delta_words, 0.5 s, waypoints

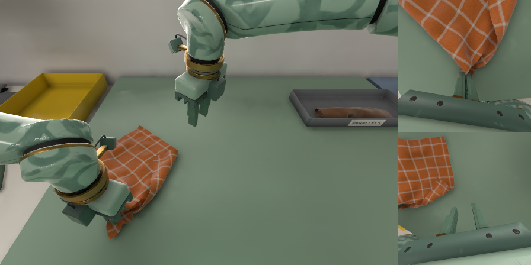R -2 279 348, -8 99 12, 58 -5 81, 33. L -178 392 158, 0 100 1, 95 1 -31, 2. Base. Head 0 44. Camera 1286, 0 69 72, 100 0 0

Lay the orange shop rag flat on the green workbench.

R left 21 down 17 away 6 tipaway 1 cw 20 tipleft 1 L left 1 down 2 near 1 ccw 1 close 2 B500500500 E500501
